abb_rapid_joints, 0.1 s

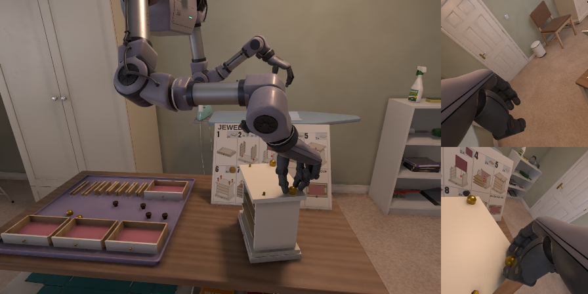R joints 7 32 85 60 -68 -52, 476 -406 1032, 0 0 -100, 71 70 0, 25, tips 15 27 125, 22 67 126, 5 67 125, -11 40 66, -27 38 59. L joints -3 8 129 5 -83 -1, 447 299 1191, 11 6 -99, -99 8 -10, 25, tips 15 -27 124, 22 -67 125, 5 -66 125, -13 -67 122, -32 -68 110. Torso joints 734. Base. Camera 429 -957 1329, -21 91 -35, 97 22 -2
T_ROB_R: MoveAbsJ [6.8,31.8,84.8,60.1,-67.9,-52.2], vmax, fine, tool0;
T_ROB_R: g_MoveTo 25.3;
T_ROB_R: Set_thumb [15.2,26.8,124.5];
T_ROB_R: Set_index [22.3,67.4,125.8];
T_ROB_R: Set_middle [5.0,66.9,125.3];
T_ROB_R: Set_ring [-11.3,40.0,65.8];
T_ROB_R: Set_little [-27.2,38.1,59.1];
T_ROB_L: MoveAbsJ [-2.9,8.2,129.1,5.5,-83.1,-0.5], vmax, fine, tool0;
T_ROB_L: g_MoveTo 24.7;
T_ROB_L: Set_thumb [15.4,-26.9,124.2];
T_ROB_L: Set_index [22.2,-66.8,125.2];
T_ROB_L: Set_middle [5.0,-66.4,125.2];
T_ROB_L: Set_ring [-12.5,-66.6,121.9];
T_ROB_L: Set_little [-32.4,-67.7,109.7];
Set_torso [734.1];
Set_base [0.0,0.0,0.0];

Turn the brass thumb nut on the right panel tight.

T_ROB_R: MoveAbsJ [6.9,31.8,84.3,60.2,-67.7,-52.6], vmax, fine, tool0;
T_ROB_R: g_MoveTo 19.9;
T_ROB_R: Set_thumb [15.2,30.8,124.5];
T_ROB_R: Set_index [22.3,62.4,125.8];
T_ROB_R: Set_middle [5.0,62.9,125.3];
T_ROB_R: Set_ring [-11.4,39.9,65.3];
T_ROB_R: Set_little [-27.3,37.9,58.4];
T_ROB_L: g_MoveTo 24.8;
T_ROB_L: Set_thumb [15.3,-27.0,124.2];
T_ROB_L: Set_index [22.4,-67.1,125.8];
T_ROB_L: Set_middle [5.0,-66.2,124.9];
T_ROB_L: Set_ring [-12.8,-66.6,121.9];
T_ROB_L: Set_little [-32.4,-67.8,109.7];
